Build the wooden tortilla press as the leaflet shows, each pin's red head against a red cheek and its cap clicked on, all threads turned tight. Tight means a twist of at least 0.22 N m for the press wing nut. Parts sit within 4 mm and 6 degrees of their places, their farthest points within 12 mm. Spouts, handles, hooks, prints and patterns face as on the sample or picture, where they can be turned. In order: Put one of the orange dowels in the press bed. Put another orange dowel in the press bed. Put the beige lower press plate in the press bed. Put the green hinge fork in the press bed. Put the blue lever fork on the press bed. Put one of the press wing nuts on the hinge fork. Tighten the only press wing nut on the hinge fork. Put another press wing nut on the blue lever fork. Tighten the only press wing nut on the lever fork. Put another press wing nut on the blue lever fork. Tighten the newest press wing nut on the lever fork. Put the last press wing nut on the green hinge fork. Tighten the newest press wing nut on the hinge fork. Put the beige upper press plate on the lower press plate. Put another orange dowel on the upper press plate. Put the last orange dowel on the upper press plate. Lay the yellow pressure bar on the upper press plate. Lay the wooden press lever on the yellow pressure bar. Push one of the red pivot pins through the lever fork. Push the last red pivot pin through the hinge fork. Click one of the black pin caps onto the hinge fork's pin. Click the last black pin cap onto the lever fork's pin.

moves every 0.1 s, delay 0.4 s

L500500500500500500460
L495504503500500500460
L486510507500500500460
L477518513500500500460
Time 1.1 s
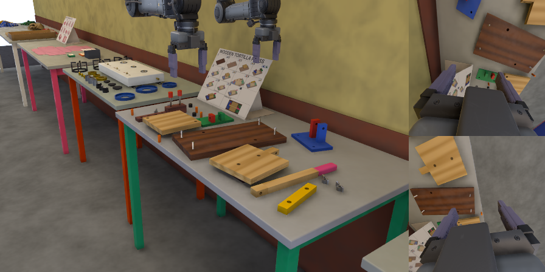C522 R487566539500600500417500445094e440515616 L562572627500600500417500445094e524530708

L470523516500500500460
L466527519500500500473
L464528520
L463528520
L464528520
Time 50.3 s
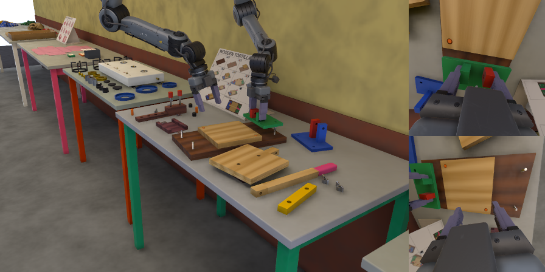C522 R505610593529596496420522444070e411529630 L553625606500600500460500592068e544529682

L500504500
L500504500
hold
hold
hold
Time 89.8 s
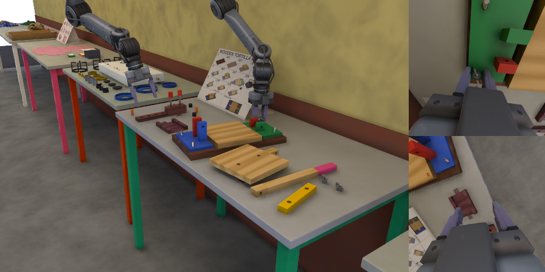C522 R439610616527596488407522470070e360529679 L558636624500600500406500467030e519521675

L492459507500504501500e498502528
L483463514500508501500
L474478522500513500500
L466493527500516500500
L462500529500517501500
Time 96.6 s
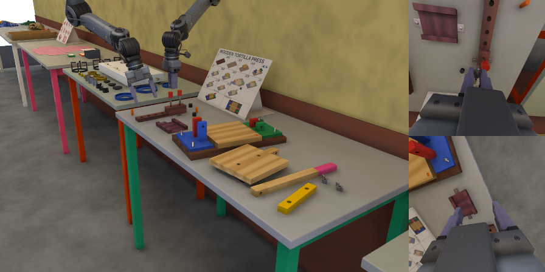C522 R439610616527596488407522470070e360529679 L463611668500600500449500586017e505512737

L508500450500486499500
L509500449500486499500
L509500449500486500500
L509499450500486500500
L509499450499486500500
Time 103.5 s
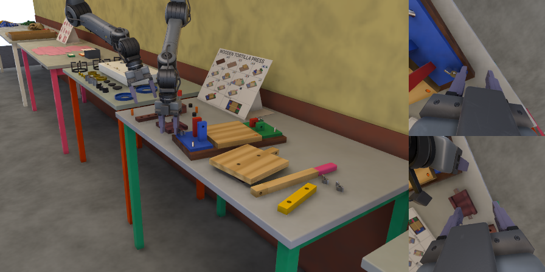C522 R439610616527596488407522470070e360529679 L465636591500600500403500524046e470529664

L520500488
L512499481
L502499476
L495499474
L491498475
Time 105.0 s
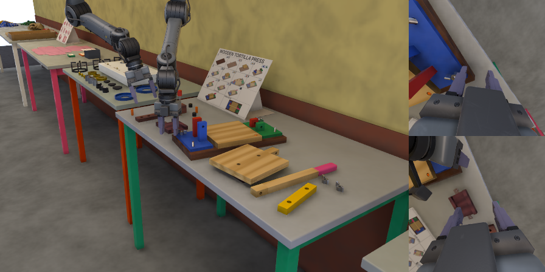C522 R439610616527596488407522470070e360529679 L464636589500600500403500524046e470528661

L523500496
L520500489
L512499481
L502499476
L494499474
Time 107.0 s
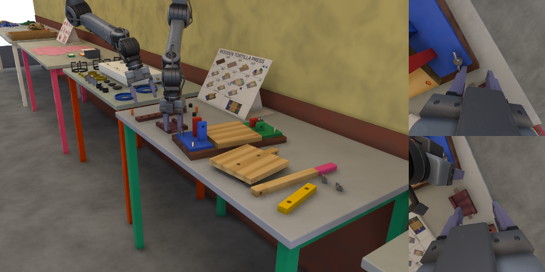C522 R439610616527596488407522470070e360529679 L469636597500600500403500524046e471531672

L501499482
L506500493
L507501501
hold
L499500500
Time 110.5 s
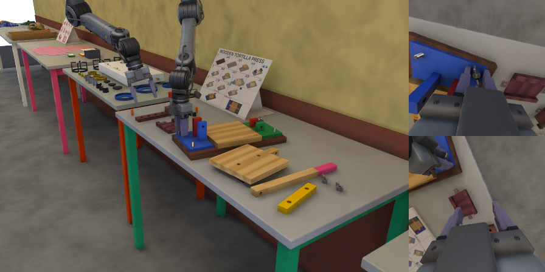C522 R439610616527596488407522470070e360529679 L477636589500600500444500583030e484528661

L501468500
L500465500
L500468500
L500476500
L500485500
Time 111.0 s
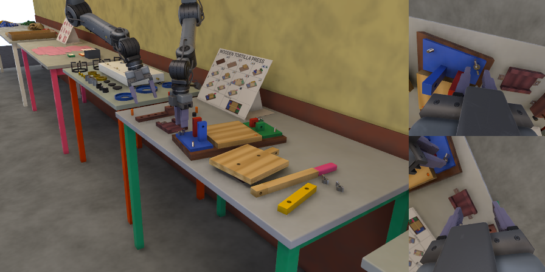C522 R439610616527596488407522470070e360529679 L477625589500600500444500583030e484530668

hold
hold
hold
hold
B502502497
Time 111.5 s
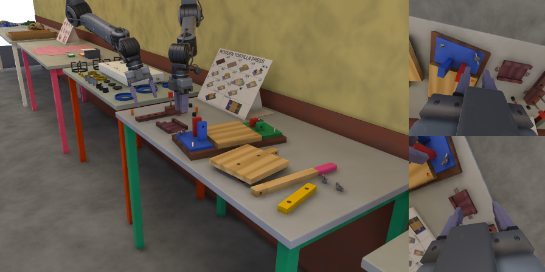C522 R439610616527596488407522470070e360529679 L477612589500600500444500583030e483532675

B505507487
B510515474
L501499499 B516522461
B521528449
B525533440
B528536433
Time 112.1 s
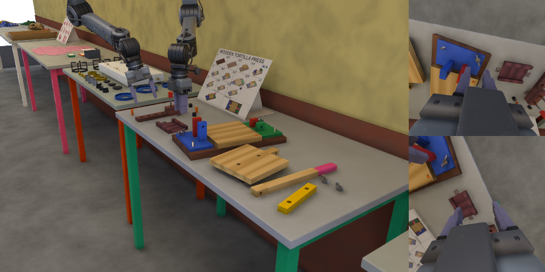C522 R440610615526596487406522472070e362529679 L477612586500600500446500584030e484532673

B530538429
B530539428
B529539429
B528536432
B526533438
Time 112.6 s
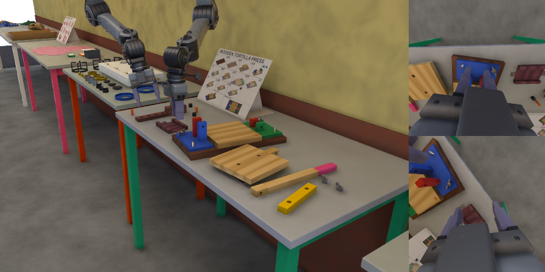C522 R445610602523596482403522493070e381529682 L475612566501600500466500594030e500532651

B522528448
B517523459
B511516471
B506509483
hold
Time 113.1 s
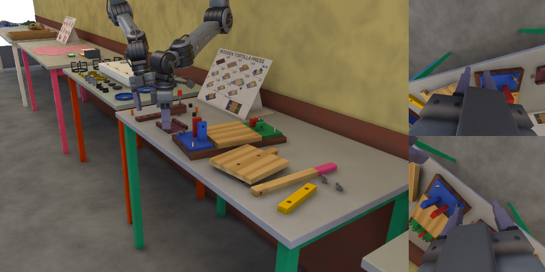C522 R447610586517596476404522519070e406529680 L466612543501600500492500600030e512532619

hold
hold
hold
hold
R493492492499500501500 L511498497500496500503
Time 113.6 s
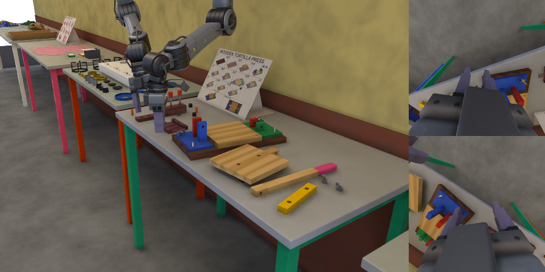C522 R446610581515596475406522526070e415529678 L462612538500600500500500600030e515532606

R485483483497500503500 L524495493500491501500
R479476474495499504500 L535493490500488502500
R475471470495499504500 L542492489500485502500
R472468467495500505500 L546492487500483502500
R472467466494500505500 L548491486499483501500
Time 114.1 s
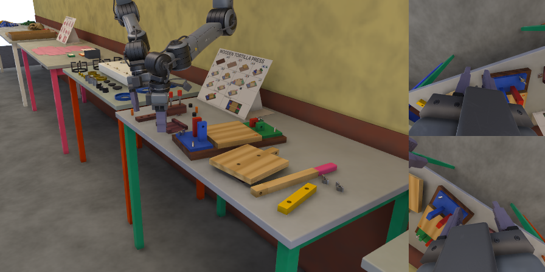C522 R444608579514595474406521526070e414529677 L466611537500600500495500600030e515532607

R471468466494499505500 L548490486499483501500
R471468467494499505500 L548490486499483502500
R471467466493500505500 L548491486499482502500
R472467467493500505500 L548491487499482501500
R472467466494500505500 L549490486499483501500
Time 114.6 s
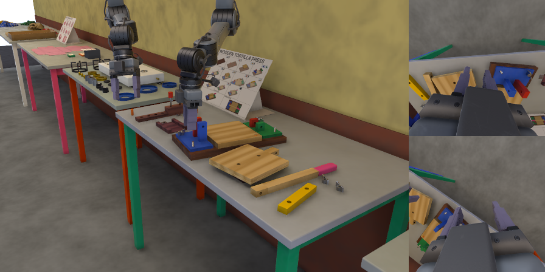C522 R429591562506593464404515523070e406532669 L490606530497600498465500594033e518533614

R472467466494500504500 L549490485499483501500
R472467466494500504500 L548490485499483501500
R472467467494500505500 L549491486499483501500
R471466466493500505500 L548491485498483501500
R471466466493500504500 L549490485498482500500
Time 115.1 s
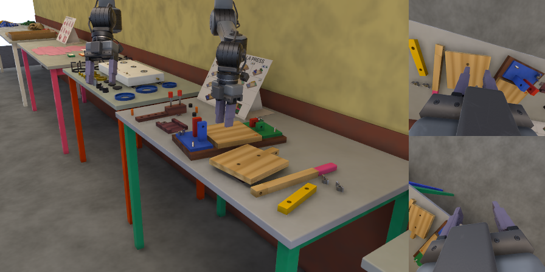C522 R413572543498588453403509521070e397533657 L518601522494600495436500577033e517533614

R473468468494500504500 L549490486498482500500
R475470469494501504500 L549490486498483501500
R479475476495501503500 L549490486498483501500
R486482483496500502500 L550490486499482500500
R493492491 L550491486499483500500
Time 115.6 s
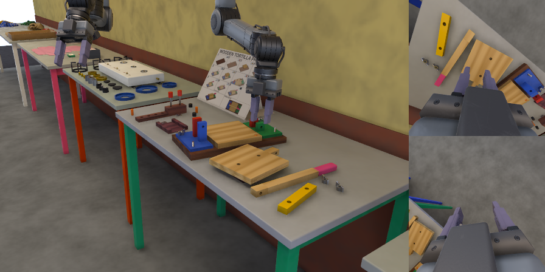C522 R397553524491581442402503520070e393531644 L545596514494599490414500551033e519531605

L549490486498483500500
L549490486498482500500
L549490486498483499500
L547490486498484499500
L543492488498485499500
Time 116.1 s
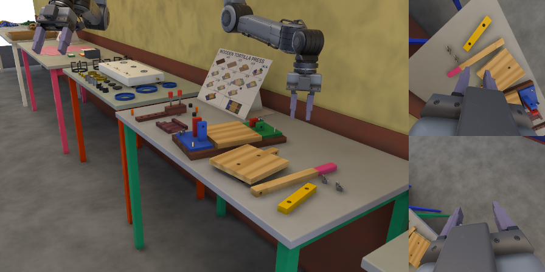C522 R389544514488577437402501520070e392529635 L573590506496599485402499520033e528528593

L535493491498488500500
L525495493499491500500
L513497496500495499500
L504499499
hold
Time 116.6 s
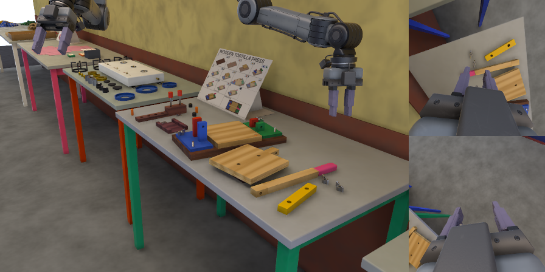C522 R389544514488577437402501520070e392529635 L598585499502598482401500489033e542519582

hold
hold
hold
L499500500
L499500501
hold
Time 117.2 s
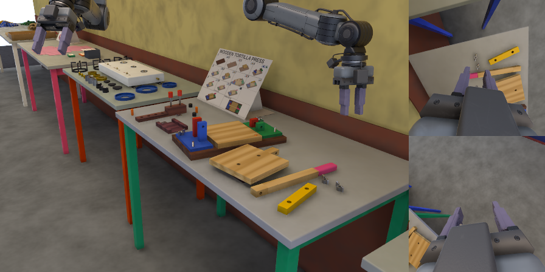C522 R389544514488577437402501520070e392529635 L604584498504598481402500482033e547516578

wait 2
R500501500 L500502500
R500505500e499505500 L500506500e498505499
R500510500e499511500 L500510500e497512499
R500516500e500517500 L499515500e498518500
R500520500e500520500 L500520500e500520500
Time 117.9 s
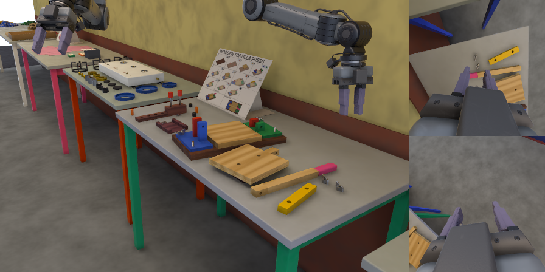C522 R389544514488577437402501520070e392529635 L603584498504598481402500482033e546516579

R500524500e501521501 L500525500e501520500
R500525500e501521502 L500525500e501519500
R500523500e501520501 L500522500e500520500
R500520501e500520501 L500520500e500520500
R500520501e500520500 L500520500e500520500
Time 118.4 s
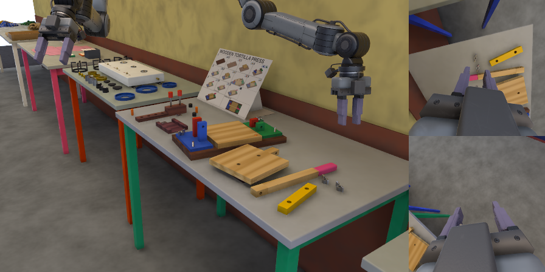C522 R389552514488577437402501520070e391536635 L603593498504598481402500482033e546523578

R500521500e500520500 L500520500e500520500
R500519500e500520500 L500519500e500520500
R500519500e500520500 L500519500e500520500
R500520500e500520500 L500520500e500520500
R500519500e500520500 L500519500e500520500
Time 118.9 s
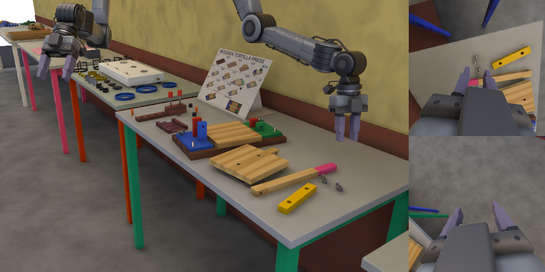C522 R389565514487577437402501520070e392548635 L603606498504598481402500482033e546534578

R500519500e499520500 L500519500e500520500
R500520500e500520500 L500521500e500520500
R500520500e500520500 L500520500e500520500
R500519500e500520500 L500518500e500520500
R500519500e500520500 L500519500e500520500
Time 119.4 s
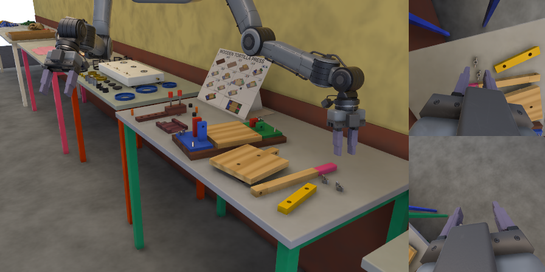C522 R389576514488577437402501520070e392559635 L603616498504598481402500482033e546545578

R500520500e500520500 L500521500e500520500
R500519500e500520499 L500519500e500521500
R500514500e499520498 L500514500e499522501
R501508500e499513498 L500508500e499515501
L500503500
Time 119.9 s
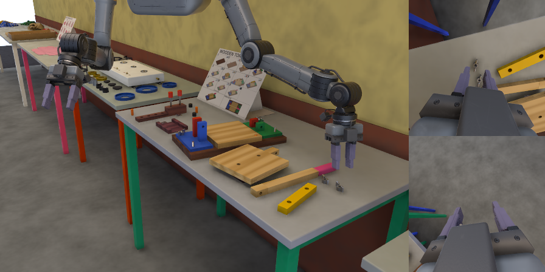C522 R389587514488577437402501520070e392570635 L603628498504598481402500482033e546557578

R500500499
hold
hold
hold
L501508500499499500500
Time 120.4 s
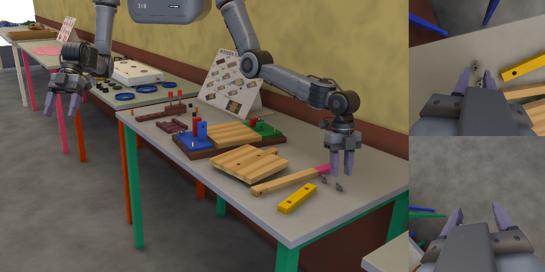C522 R389592514488577437402501520070e391578635 L603633498504598481402500482033e546565579

L501516500
L500519501
L500519500
L501518500499499500500
L501514500
L500508500500500500500
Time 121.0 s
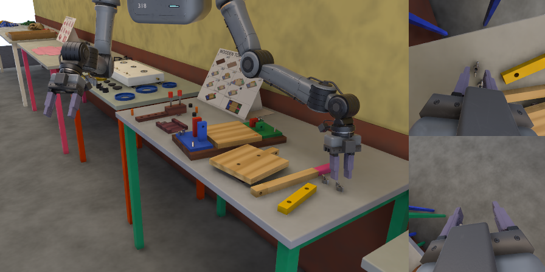C522 R389592514488577437402501520070e391578635 L603637498504598481402500481033e546565578

hold
hold
L500500500500500500467
hold
hold
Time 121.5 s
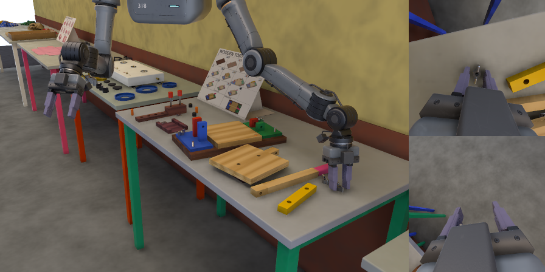C522 R389592514488577437402501520070e391578635 L604645498504598480402500481033e548563577

hold
hold
hold
hold
hold
L500488500
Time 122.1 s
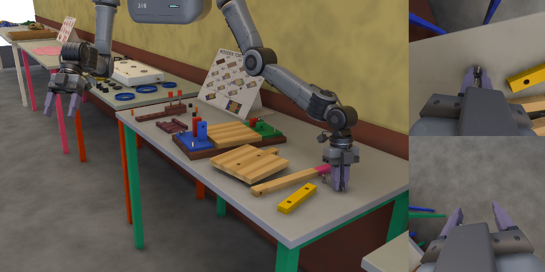C522 R389592514488577437402501520070e391578635 L604645498504598480402500481017e548563577

L500474500
L499462500
L500454500
L500451500501501500500
L500452500
L499462500
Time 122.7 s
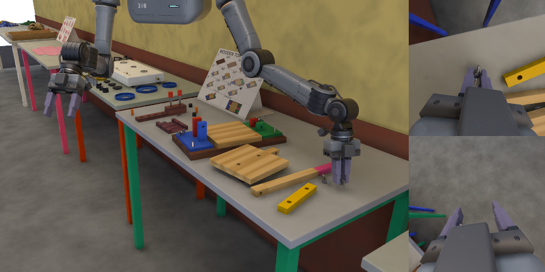C522 R389592514488577437402501520070e391578635 L603637498504598480402500481017e547564578

L499474500
L500487500
hold
hold
hold
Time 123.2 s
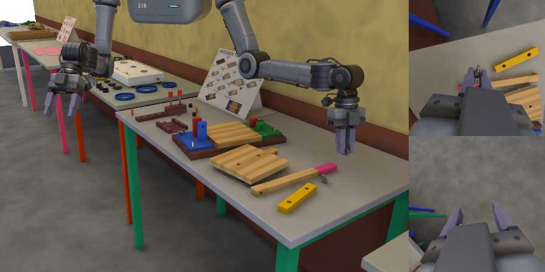C522 R389592514488577437402501520070e391578635 L603613498504598481402500482017e544566579

L500499500
R500496500e499496500 L500495500e500495499
R500488500e499488500 L500489500e500488499
R500480499e500482500 L500481499e500481500
R500476500e500479499 L500476499e501479499
R500475500e499479499 L500475500e501479499
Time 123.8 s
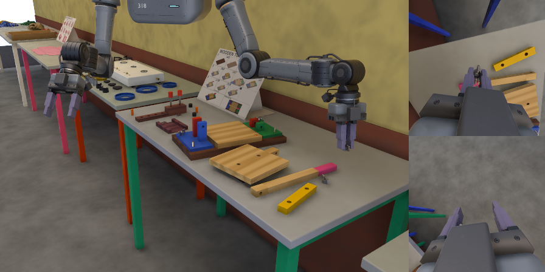C522 R389592514488577437402501520070e391578635 L603610498504598481402500482017e544566579

R500478500e499480499 L500478501e500480500
R500480500e500480500 L500480500e500480500
R500481500e500480500 L500481500e500480500
R500481500e500480500 L500481500e500480500
R500484500e501481502 L500484500e500480500
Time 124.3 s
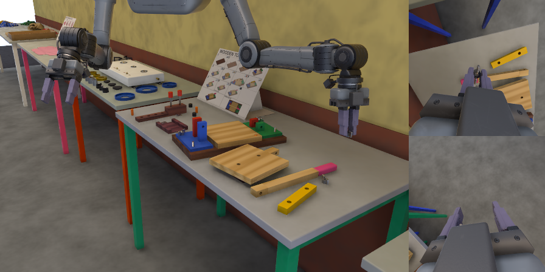C522 R389580514488577437402501520070e391568634 L603598498504598481402500482017e544556578

R500491500e502484503 L500490500e500483500
Re501493502
hold
hold
R500498500
